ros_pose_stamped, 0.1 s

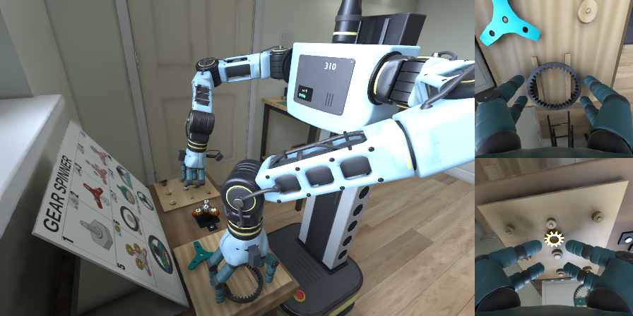R 478 -143 17, 22 -3 -97, 14 99 0, 28, tips 19 -22 110, 19 22 109, -19 21 109, -19 -21 109. L 493 234 30, 0 0 -100, -100 9 0, 87, tips 19 52 131, 19 -52 131, -19 -52 131, -19 51 131. Base. Camera 651 480 449, -44 -77 -46, -88 48 3
right_pose: {position: {x: 0.4781, y: -0.1435, z: 0.0174}, orientation: {x: 0.068, y: 0.991, z: -0.009, w: 0.113}}
right_gripper: {position: 0.0279}
right_thumb: {thumb_x: 0.0186, thumb_y: -0.0221, thumb_z: 0.1095}
right_index: {index_x: 0.0186, index_y: 0.0220, index_z: 0.1089}
right_middle: {middle_x: -0.0186, middle_y: 0.0209, middle_z: 0.1089}
right_ring: {ring_x: -0.0186, ring_y: -0.0213, ring_z: 0.1089}
left_pose: {position: {x: 0.4929, y: 0.2343, z: 0.0302}, orientation: {x: 0.673, y: -0.740, z: -0.001, w: 0.002}}
left_gripper: {position: 0.0873}
left_thumb: {thumb_x: 0.0185, thumb_y: 0.0518, thumb_z: 0.1309}
left_index: {index_x: 0.0186, index_y: -0.0517, index_z: 0.1312}
left_middle: {middle_x: -0.0186, middle_y: -0.0516, middle_z: 0.1312}
left_ring: {ring_x: -0.0186, ring_y: 0.0515, ring_z: 0.1312}
base: {forward: 0.0000, left: 0.0000, turn_left: 0.000}

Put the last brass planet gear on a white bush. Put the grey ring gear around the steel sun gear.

right_pose: {position: {x: 0.4779, y: -0.1427, z: 0.0099}, orientation: {x: 0.068, y: 0.991, z: -0.009, w: 0.113}}
right_gripper: {position: 0.0284}
right_thumb: {thumb_x: 0.0186, thumb_y: -0.0222, thumb_z: 0.1095}
right_index: {index_x: 0.0186, index_y: 0.0221, index_z: 0.1088}
right_middle: {middle_x: -0.0186, middle_y: 0.0203, middle_z: 0.1089}
right_ring: {ring_x: -0.0186, ring_y: -0.0213, ring_z: 0.1086}
left_pose: {position: {x: 0.4913, y: 0.2342, z: 0.0235}, orientation: {x: 0.673, y: -0.740, z: 0.000, w: 0.003}}
left_gripper: {position: 0.0871}
left_thumb: {thumb_x: 0.0186, thumb_y: 0.0518, thumb_z: 0.1310}
left_index: {index_x: 0.0186, index_y: -0.0516, index_z: 0.1313}
left_middle: {middle_x: -0.0186, middle_y: -0.0515, middle_z: 0.1312}
left_ring: {ring_x: -0.0186, ring_y: 0.0514, ring_z: 0.1312}
base: {forward: 0.0000, left: 0.0001, turn_left: 0.000}
